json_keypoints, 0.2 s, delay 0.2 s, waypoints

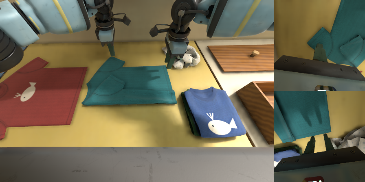R 580 -143 65, 0 0 -100, 100 5 0, 30. L 651 120 66, 0 -1 -100, -100 -5 0, 0. Base. Head 0 58. Camera 223 0 396, 53 0 -85, 0 -100 0
{"right": {"points": [580.3, -142.7, 185.4, 555.4, -144.2, 65.4, 605.0, -141.8, 65.4]}, "left": {"points": [650.8, 121.2, 186.1, 641.0, 119.8, 66.1, 661.0, 120.8, 66.1]}, "base": [0.0, 0.0, 0.000], "head": [0.001, 1.014]}

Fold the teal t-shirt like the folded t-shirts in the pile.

{"right": {"points": [603.8, -136.9, 159.8, 577.2, -138.3, 40.2, 626.9, -136.0, 39.4]}, "left": {"points": [667.4, 124.6, 161.1, 642.2, 122.5, 41.2, 692.0, 125.0, 41.0]}, "base": [0.1, 0.0, 0.000], "head": [0.000, 1.011]}
